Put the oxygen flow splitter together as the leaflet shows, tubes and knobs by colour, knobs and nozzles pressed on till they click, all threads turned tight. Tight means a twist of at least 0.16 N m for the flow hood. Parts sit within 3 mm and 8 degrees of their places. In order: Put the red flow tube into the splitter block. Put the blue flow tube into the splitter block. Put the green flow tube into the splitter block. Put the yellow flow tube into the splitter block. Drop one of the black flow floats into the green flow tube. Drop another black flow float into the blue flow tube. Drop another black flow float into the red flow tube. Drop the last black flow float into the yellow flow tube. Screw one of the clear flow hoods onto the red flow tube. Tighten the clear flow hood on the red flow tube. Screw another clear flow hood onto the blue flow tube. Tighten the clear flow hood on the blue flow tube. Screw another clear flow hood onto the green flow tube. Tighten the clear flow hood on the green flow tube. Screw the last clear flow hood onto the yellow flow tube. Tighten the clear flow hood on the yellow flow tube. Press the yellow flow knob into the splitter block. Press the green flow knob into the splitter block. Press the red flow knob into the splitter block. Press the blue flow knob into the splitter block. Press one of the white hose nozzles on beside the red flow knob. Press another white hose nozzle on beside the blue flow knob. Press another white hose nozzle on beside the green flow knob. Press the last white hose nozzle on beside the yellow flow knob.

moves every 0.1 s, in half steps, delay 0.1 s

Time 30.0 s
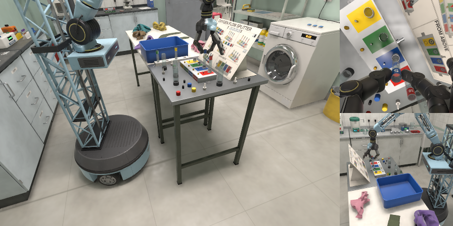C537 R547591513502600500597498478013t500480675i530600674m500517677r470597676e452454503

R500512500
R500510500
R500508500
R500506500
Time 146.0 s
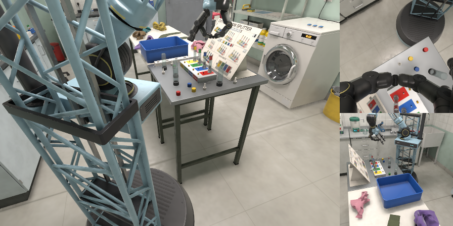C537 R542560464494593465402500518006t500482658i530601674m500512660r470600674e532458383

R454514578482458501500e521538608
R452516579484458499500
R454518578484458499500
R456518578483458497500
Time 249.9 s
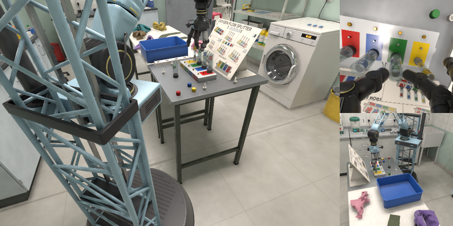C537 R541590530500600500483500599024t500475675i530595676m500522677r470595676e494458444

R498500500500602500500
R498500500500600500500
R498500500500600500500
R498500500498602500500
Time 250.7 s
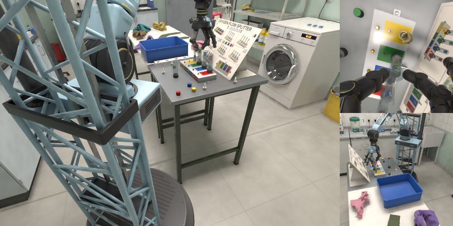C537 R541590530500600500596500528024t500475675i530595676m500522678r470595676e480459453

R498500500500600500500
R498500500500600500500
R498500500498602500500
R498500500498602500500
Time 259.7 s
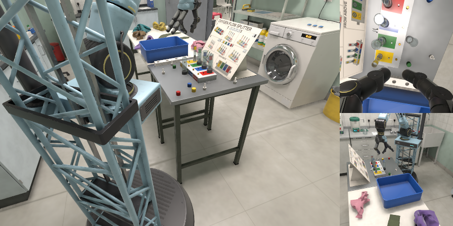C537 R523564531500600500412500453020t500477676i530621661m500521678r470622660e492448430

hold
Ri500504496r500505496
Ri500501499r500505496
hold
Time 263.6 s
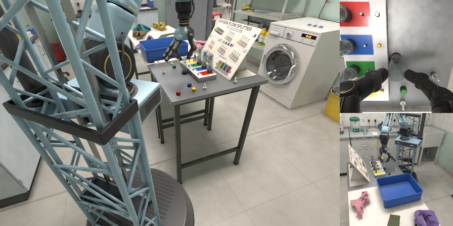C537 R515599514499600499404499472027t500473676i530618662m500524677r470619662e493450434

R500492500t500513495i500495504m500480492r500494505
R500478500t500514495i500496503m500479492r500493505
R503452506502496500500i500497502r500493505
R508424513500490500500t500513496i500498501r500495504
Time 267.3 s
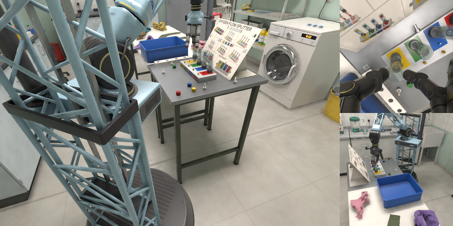C537 R535586546501600498471498404025t500474675i530604673m500522677r470606671e516471443

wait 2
R500502500
R500506500
R500508500
R500510500
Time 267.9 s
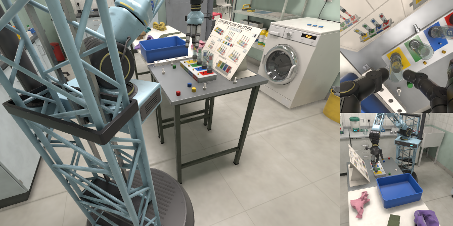C537 R535586546501600498471498404025t500474675i530605673m500522677r470606671e516471443

R500510498
R500508498
R500506500
R500504500
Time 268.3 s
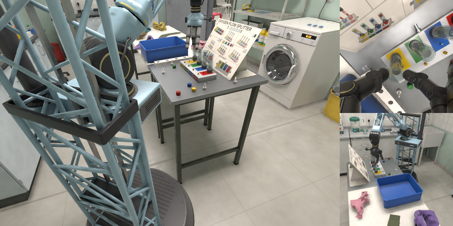C537 R535588546501600498471498404025t500474675i530605672m500522677r470606671e516472443

R500506500
R500506498
R498506500
R498508500
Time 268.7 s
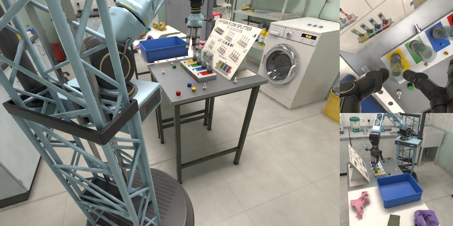C537 R535589546501600498471498404025t500474675i530605672m500522677r470606671e517472443

R500500500
hold
hold
R498500500
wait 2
R498500500500534500500
R498500500500570500500
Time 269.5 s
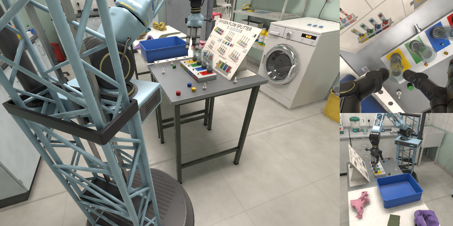C537 R535589546501600498469498405025t500474675i530605672m500522677r470606671e516472444

R498500500500592500500
R500500500502598500500
R500500500502600500500
R498500500502598500500
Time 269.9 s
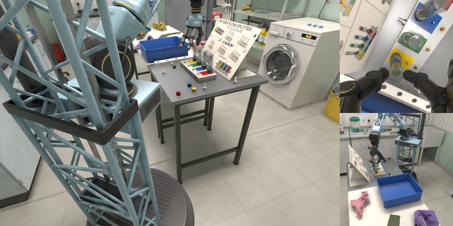C537 R535589546500600499418499443025t500474675i530605672m500522677r470606671e510469446

R500502500500598500500
R500500500500598500500
R498500500500596498500
R498500500500596498500
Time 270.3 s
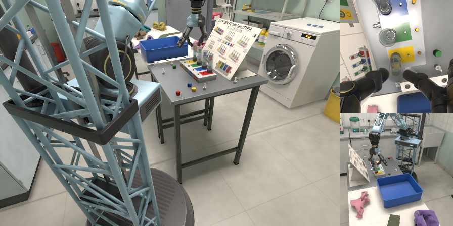C537 R535589546499600499400499509025t500474675i530605672m500522677r470606671e503467449

R500500500500596498500
R500502500500598500500
R500502500500598500500
R500500500500600500500
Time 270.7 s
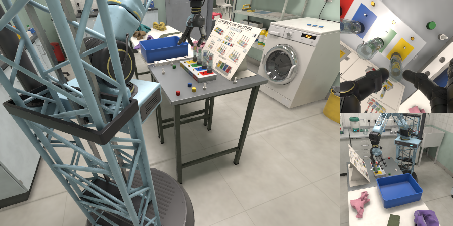C537 R535589546500600500429500570025t500474675i530605672m500522677r470606671e496465452

R500500500500600500500
R500502500500602500500
R500502500500602500500
R498500500500600500500
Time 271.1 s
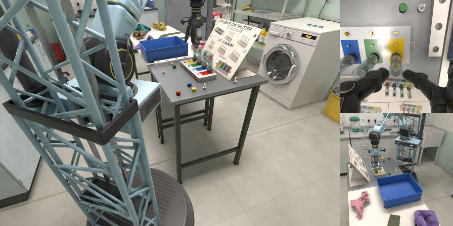C537 R535589546499600500502500600025t500474675i530605672m500522677r470606671e489465456

R498500500500600500500
R498502500498600500500
R498502500498602500500
R498502500500602498500
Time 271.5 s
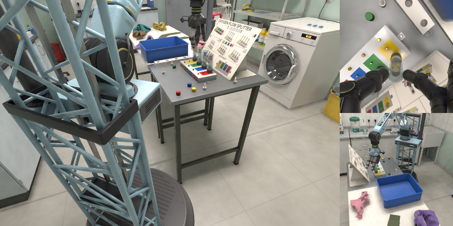C537 R535589546499600499560501580025t500474675i530605672m500522677r470606671e482466460

R498502498500600498500
R498502500500600500500
R498502500500600500500
R498500500500600500500
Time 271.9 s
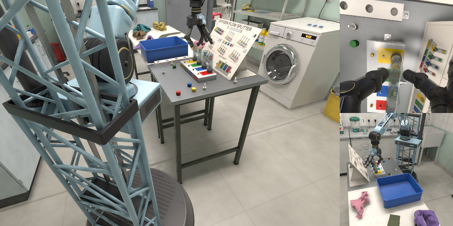C537 R536589546500600500598500520025t500474675i530605672m500522677r470606671e475467463

R498502500500598500500
R498502500500596500500e461514524
R498502500500596500500
R498502500500596500500
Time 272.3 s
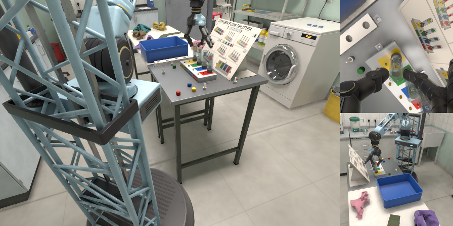C537 R536589546500600500588500453025t500475675i530605672m500523677r470606671e468469468

R498500500500596500500
R498502500498596500500
R498502500500596500500
R498502500500596500500
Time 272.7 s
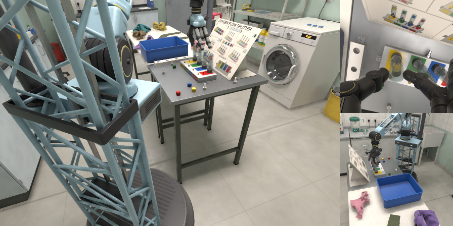C537 R535590546500600499538499408025t500475675i530605672m500523677r470606671e461472472

R498502500500596500500
R498502500500594500500
R498500500500582500500
R498502500500550500500
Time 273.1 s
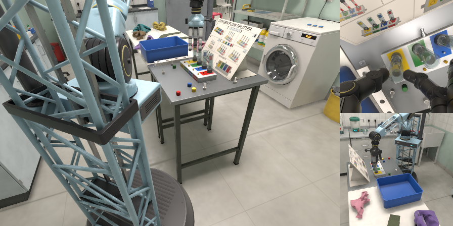C537 R535589546500600500472500404025t500474675i530605672m500523677r470606671e456476475

R498500500500520500500t500509497i500502499m500485495r500501499
R498498500500502500500t500503499i500501500m500495499r500501500
R498496500500488500500t500499500m500501500
R498488500500458500500r500501499
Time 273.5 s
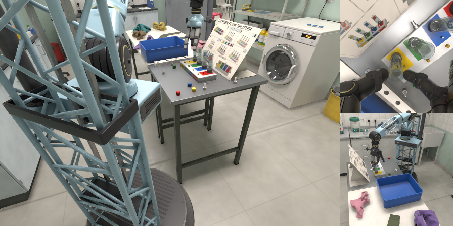C537 R535589546500600499458500409026t500474676i530606672m500523677r470605672e455476475

R500484500500428500500t500499500m500501500
R502484500500410500500
R502488500500404500500t500497500i500502499m500503500r500502499e527482481
R502492500500404500500t500496500
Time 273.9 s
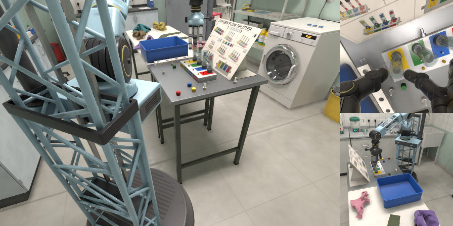C537 R535586546500600500516500401029t500472676i530605672m500525678r470607671e460472471

R500496500500404500500i500507495m500503500r500507496
R500498500500404500500i500509494m500503500r500511492
R500500498500404502500i500509493r500508494
R500500500500404502500t500499500i500510492r500506495
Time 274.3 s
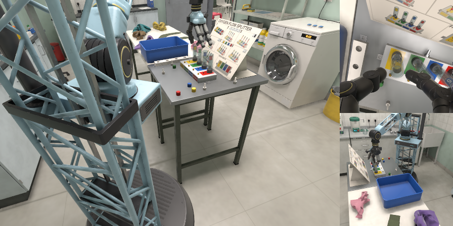C537 R535586546500600499575500434036t500469676i530613667m500529678r470616664e466469467

R502500500500404500500i500510492r500506495
R500500500500402500500i500509493r500507494
R498500500500404500500r500506495
R500498500500404500500i500502498r500503497
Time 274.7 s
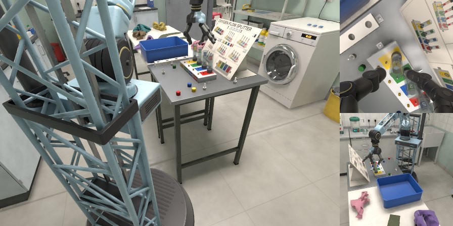C537 R535586547500600499600500497037t500468676i530623658m500529678r470623659e473466464

R500500498500404500500
R500500498500404502500i500502498
R502500498500404502500r500504497
R502498500500404500500i500503497
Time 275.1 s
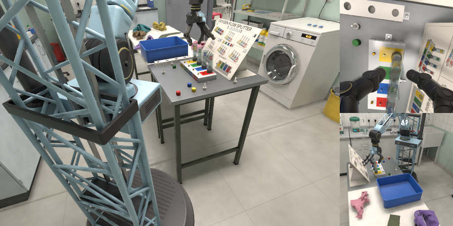C537 R535586546500600499579501561037t500468676i530622659m500529678r470622660e480465460

R500500500500404500500r500503497
R498500500500404500500
R500500500500404500500
R500498500500404500500
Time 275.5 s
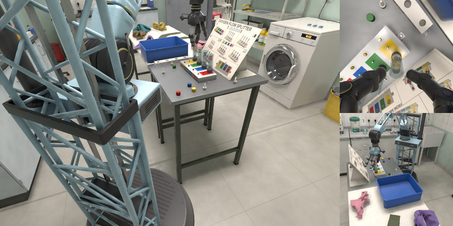C537 R535586546500600499522500598037t500468676i530622659m500529678r470625657e486464456

R500500500500404502500
R502500498500404502500
R502500498500404500500
R500500500500404500500
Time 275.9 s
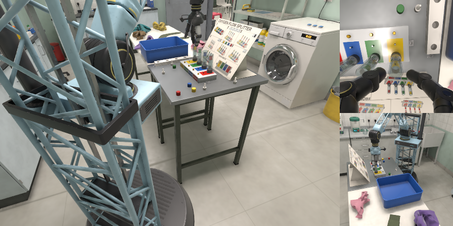C537 R535586546500600500455500589037t500468676i530622659m500529678r470625657e493464452

R500500500500404500500i500504496
R500502500500404500500
R500500500500404500500
R500500500500404500500e526504488
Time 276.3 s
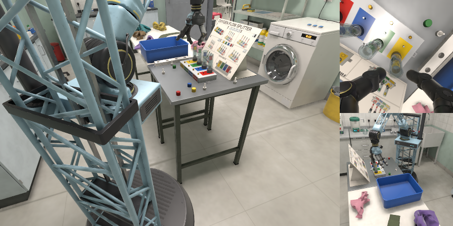C537 R535586546500600499412500548037t500468676i530622659m500529678r470625657e500465449

R502500500500404500500
R500500498500404500500
R500502500500404502500
R500506500500404502500
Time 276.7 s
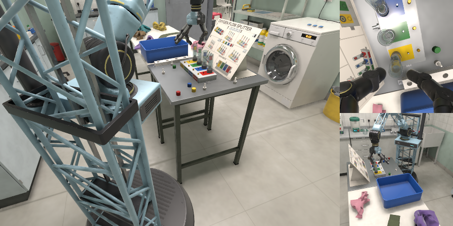C537 R535586546500600499404500473037t500468676i530622659m500529678r470625657e506466447

R500508500500404500500
R500510500500404500500
R500510500500406500500t500503500i500503498m500497500
R502510500500410500500t500505500m500496500
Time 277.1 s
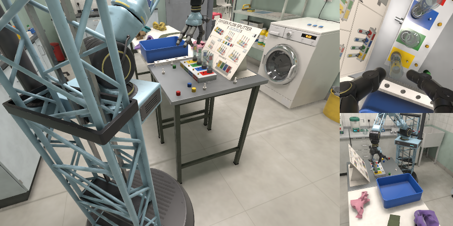C537 R535588546500600499443499418037t500469676i530623659m500529678r470625657e513470444

R498508500500432500500
R498506500500464502500t500504500m500496500e523514492
Rt500504500m500496500
Rm500496500
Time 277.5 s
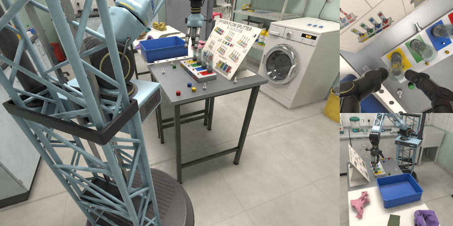C537 R535589546500600499471499404028t500473676i530624657m500525678r470625657e518472443

Rt500504499i500498502m500494498r500498502
Rt500510497i500493506m500486495r500493506
Rt500514495i500493506m500480492
R500500500500506500500i500492506r500492506
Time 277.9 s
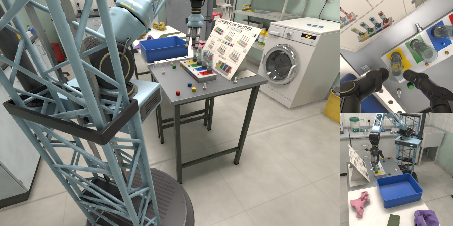C537 R535589546499600499471499404024t500475676i530620661m500523677r470620661e518472443

R500500500500536500500t500514495i500492506m500479492r500492506
R500498498500568500500i500492506r500492506
R500498498500588498500i500492505r500492505
R500500498500594498500t500514495i500492505r500492505
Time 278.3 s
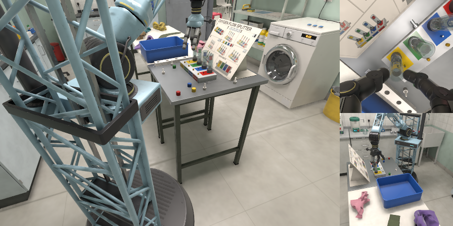C537 R535589546500600500436499423024t500475675i530610668m500522677r470611668e514470444

R500500498500596500500i500492505r500492505
R500498498500598500500i500492505m500480493r500492505
R500498498500598500500i500492504r500492505
R498500498500596500500
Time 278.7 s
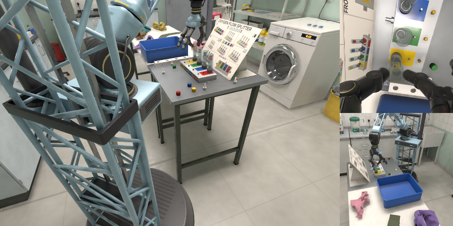C537 R535589546500600500404500473024t500475675i530602673m500522677r470602673e507468447

R498500498500596500500
R498500498498598500500i500496501r500499500
R498500498498600500500
R498500498500602500500
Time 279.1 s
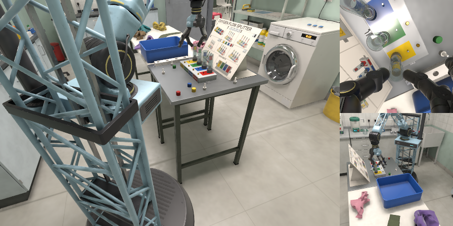C537 R535590546500600500408500540024t500475675i530596676m500522677r470598675e500466451

R498500498500602500500r500498501
R498500498498600500500
R498500498498600500500
R496500499500602500500
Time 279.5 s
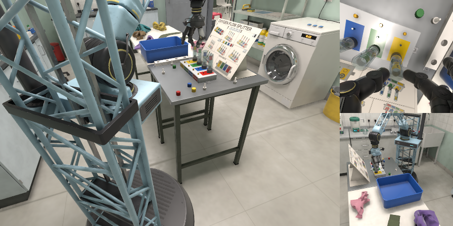C537 R536590546499600499466500594024t500475675i530594676m500523677r470596676e493465454

R496500499500602500500
R496500501500602500500
R496500501498600500500
R496500501498600500500
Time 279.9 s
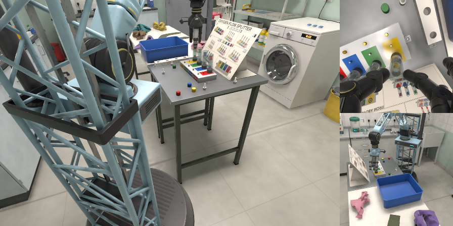C537 R536590546500600500528500596024t500475675i530594676m500523677r470596676e486465458

R496500501500602500500
R496500501500602500500
R498500500500600500500
R498500500500600500500
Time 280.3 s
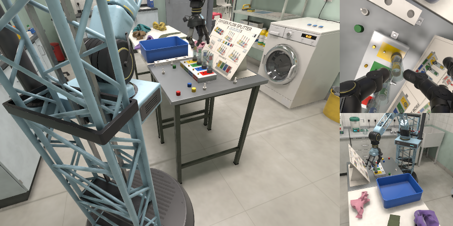C537 R536590546500600500584500554024t500475675i530594676m500523678r470596676e479466461

R498500500500602500500
R498500502498600500500
R498500502498598500500
R498500500500596500500
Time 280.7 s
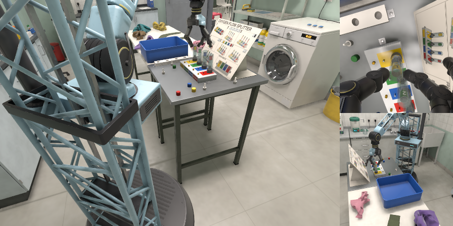C537 R535590546500600499599500486024t500475675i530594676m500523678r470596676e472468465

R498500500500596500500
R500500500500596500500
R500500500500598500500
R500500500500598500500
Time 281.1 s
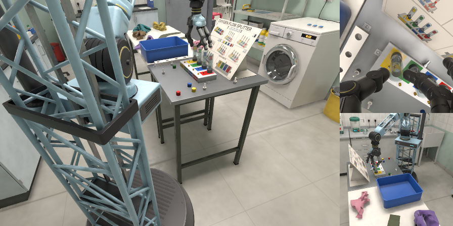C537 R535590546500600500567500426024t500475675i530594676m500523678r470596676e466470469

R500500500500596500500
R500500500500596500500
R500500500500596500500
R500500500500592500500e463524522
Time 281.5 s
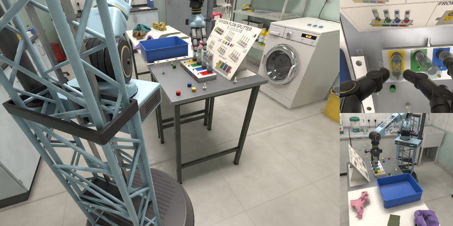C537 R535590546499600500496500400024t500475675i530594676m500523678r470596676e459474473

R500500500500580500500
R500500498498550500500
R500498498498520500500t500510497m500485495r500499500
R500496498t500503499m500496499r500499500
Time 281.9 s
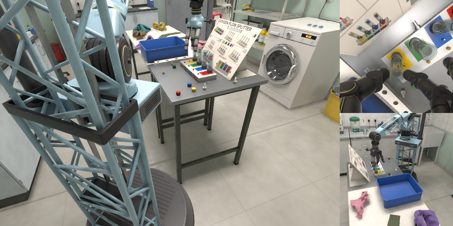C537 R535590546499600499458499409024t500475675i530594676m500523678r470595676e455477476

R500492498500490500500t500499500m500501500r500501500
R500488498502460500500r500501500
R500482500502430500500m500501500
R500482498500410500500t500500499m500501500
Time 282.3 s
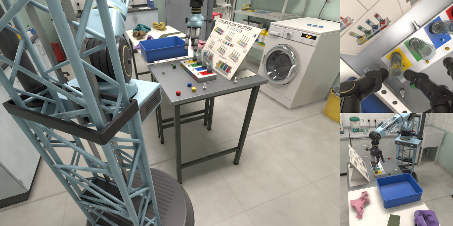C537 R535589546500600500475500403028t500473676i530594676m500524678r470596676e457474474

R500488500500404500500t500497500i500504498m500503500r500503498
R502494500500404500500t500495500i500513493m500505500r500514492
R500496500500404500500i500517491r500520488
R500498500500404500500i500521488r500521486
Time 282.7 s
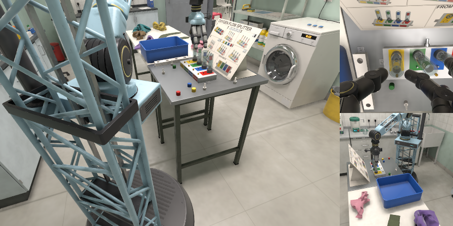C537 R535586546500600499548499412035t500470676i530605670m500528678r470608670e463470469

R500500500500404500500i500513491r500514489
R500500500500404500500t500499500i500511491r500509493
R500500500500404500500i500507494r500505495
R500500500500404502500
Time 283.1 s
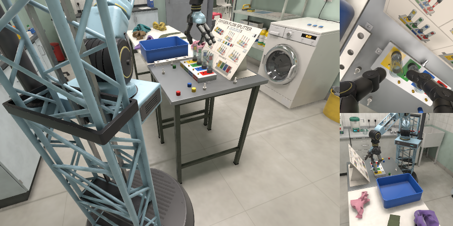C537 R535586546500600499589499455037t500468676i530619661m500529678r470623659e470467465

R500500500500404502500i500503498r500500499
R500500498500404502500
R500500498500404500500r500503497
R502500500500404500500r500503497
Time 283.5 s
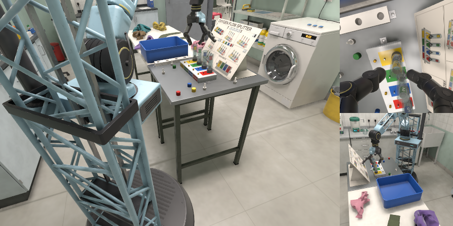C537 R535586546500600499597500522038t500468676i530624657m500529678r470619662e477465461

R500500500500404500500r500503497
R500500500500404502500i500501500r500503497
R500498500500404502500
R502498500500404500500
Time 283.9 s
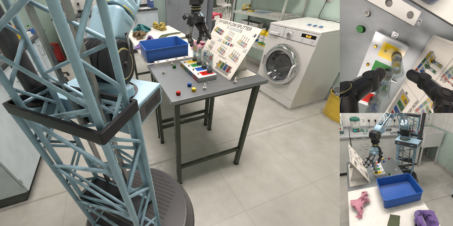C537 R535587546500600499561501579038t500468676i530625657m500529678r470616664e484464458

R500500500500404500500
R498500498500404500500
R500500498500404502500r500506495
R500500500500404502500
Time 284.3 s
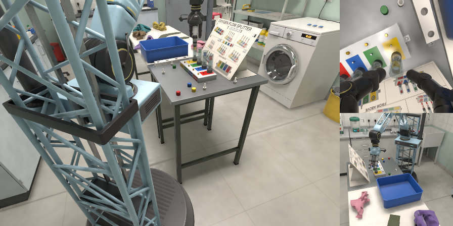C537 R535586546500600499497501600038t500468676i530624658m500529678r470616665e490464454

R500500500500404500500
R500500500500404500500r500505496
R500498498500404500500r500505496
R502500500500404500500r500505496e528504487
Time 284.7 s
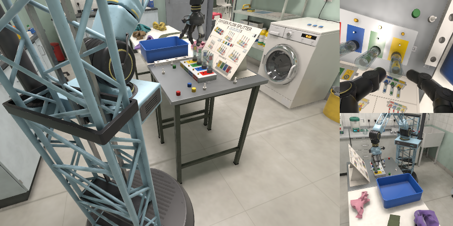C537 R535586546500600499434501575038t500468676i530624658m500529678r470620662e497464451

R500500500500404500500r500504496
R498500500500404502500
R502500500500404502500r500503497
R502502500500404500500
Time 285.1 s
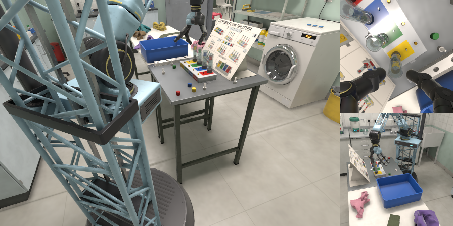C537 R535586546500600499400500507038t500468676i530624658m500529678r470621660e503466448

R500504500500404500500r500503497
R500504498500404500500r500504496
R502506500500404500500
R500510500500404500500
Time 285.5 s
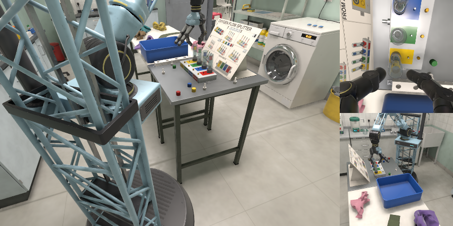C537 R535587546500600499418500442038t500468676i530624658m500529678r470621660e510468445

R498512500500406500500t500503500m500497500r500503497
R500510500500408502500t500505500m500495500
R502508500500430502500
R502506500500466500500t500504500m500495500r500504496
